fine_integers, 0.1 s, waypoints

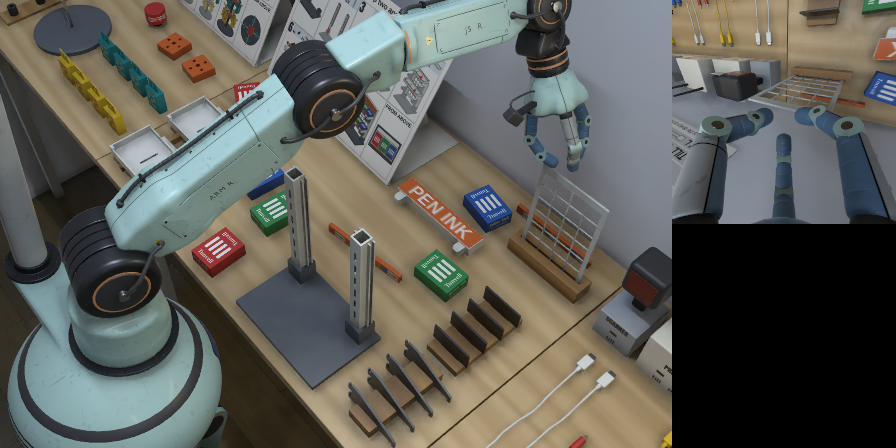R 639 -271 1125, -1 -48 -88, 50 76 -42, 28, tips 0 -22 146, 19 11 147, -19 11 147. Base. Camera -184 -715 2062, 39 48 -79, 77 -64 -1
63886,-27061,112487,7675,28361,-7252,2761,0,-2180,14626,1925,1086,14661,-1871,1061,14656,0,0,0

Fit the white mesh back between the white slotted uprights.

64030,-27519,111757,7568,28334,-7521,2788,0,-2194,14632,1951,1141,14691,-1899,1073,14667,30,-34,0
